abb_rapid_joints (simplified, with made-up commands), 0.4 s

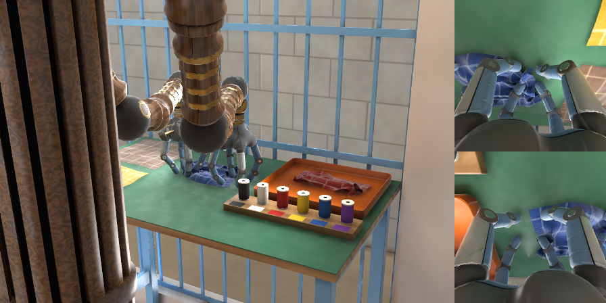R joints -35 25 15 72 -6 -95 -25, 658 35 -2, 0 0 -100, 70 72 0, 62, tips 0 -40 179, 45 -3 179, -1 42 179, -42 -1 179. L joints -51 29 72 86 -27 -94 -66, 650 223 -1, 1 0 -100, -72 70 0, 40, tips 0 29 179, 39 0 179, 0 -30 179, -30 0 180. Torso joints 515. Base. Camera -643 -750 618, 80 50 -33, 52 -85 -2
T_ROB_R: MoveAbsJ [-35.3,24.8,14.9,71.5,-6.0,-95.3,-24.6], v10, fine, tool0;
T_ROB_R: g_MoveTo 61.7;
T_ROB_R: Set_thumb [0.0,-39.7,178.7];
T_ROB_R: Set_index [45.3,-3.4,178.7];
T_ROB_R: Set_middle [-0.5,41.7,178.7];
T_ROB_R: Set_ring [-42.3,-0.7,179.0];
T_ROB_L: MoveAbsJ [-51.1,28.6,72.1,85.8,-27.0,-94.2,-65.5], v10, fine, tool0;
T_ROB_L: g_MoveTo 40.1;
T_ROB_L: Set_thumb [0.0,29.3,178.8];
T_ROB_L: Set_index [39.0,0.1,179.0];
T_ROB_L: Set_middle [0.1,-30.5,178.9];
T_ROB_L: Set_ring [-30.2,-0.3,179.6];
Set_torso [515.0];
Set_base [0.0,0.0,0.0];

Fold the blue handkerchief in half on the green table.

T_ROB_R: MoveAbsJ [-35.7,25.1,14.7,70.6,-6.3,-94.6,-23.9], v10, fine, tool0;
T_ROB_R: g_MoveTo 46.7;
T_ROB_R: Set_thumb [0.0,-31.3,178.7];
T_ROB_R: Set_index [46.0,-0.4,178.6];
T_ROB_R: Set_middle [0.1,34.0,178.8];
T_ROB_R: Set_ring [-35.8,-0.2,179.0];
T_ROB_L: MoveAbsJ [-51.1,28.5,72.2,85.6,-26.9,-94.0,-65.5], v10, fine, tool0;
T_ROB_L: g_MoveTo 24.6;
T_ROB_L: Set_thumb [0.0,21.0,178.8];
T_ROB_L: Set_index [37.7,-0.2,178.8];
T_ROB_L: Set_middle [0.1,-21.8,179.1];
T_ROB_L: Set_ring [-20.8,-0.3,178.9];
